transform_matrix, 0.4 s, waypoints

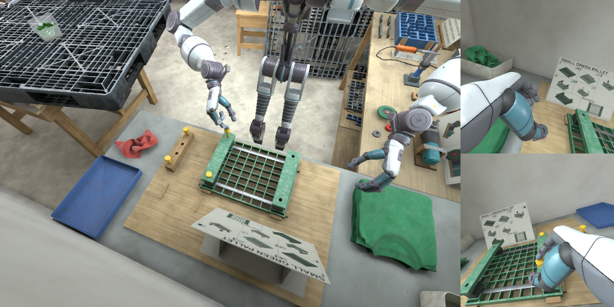R 443 -138 964, 20 72 -67, 96 -27 0, 20, tips 22 31 153, 22 87 154, 8 55 92. L 544 414 993, 32 -63 -71, -89 -46 1, 60, tips 21 -18 153, 30 -98 155, 6 -99 155. Base. Camera 1027 136 1726, -48 -23 -85, -37 93 -5
right matrix: 0.175 0.964 0.201 0.443 0.646 -0.266 0.715 -0.138 0.743 0.005 -0.670 0.964; gripper: 0.020; thumb: 0.022 0.031 0.153; index: 0.022 0.087 0.154; middle: 0.008 0.055 0.092
left matrix: 0.331 -0.886 0.324 0.544 -0.624 -0.463 -0.629 0.414 0.708 0.006 -0.706 0.993; gripper: 0.060; thumb: 0.021 -0.018 0.153; index: 0.030 -0.098 0.155; middle: 0.006 -0.099 0.155
base: 0.000 0.000 0.000

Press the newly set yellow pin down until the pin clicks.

right matrix: 0.175 0.964 0.199 0.443 0.646 -0.265 0.716 -0.137 0.743 0.003 -0.670 0.943; gripper: 0.021; thumb: 0.021 0.030 0.154
left matrix: 0.332 -0.886 0.324 0.544 -0.624 -0.463 -0.629 0.414 0.707 0.007 -0.707 0.992; gripper: 0.061; thumb: 0.021 -0.017 0.153; index: 0.030 -0.097 0.155
